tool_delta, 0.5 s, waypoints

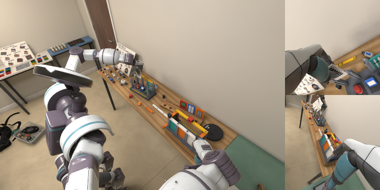R 183 722 295, 0 100 0, 13 0 99, 119, tips 21 -14 152, 30 130 154, 6 130 154. L -130 860 1266, -14 98 17, -64 4 -76, 2, tips 21 -46 154, 30 -67 155, 6 -70 154. Camera 1065, -7 68 73, 99 11 0

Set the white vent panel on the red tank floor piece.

R500500500t500500500i500500500m500500500 L510503554500501500498t503488496i500509497m499503498
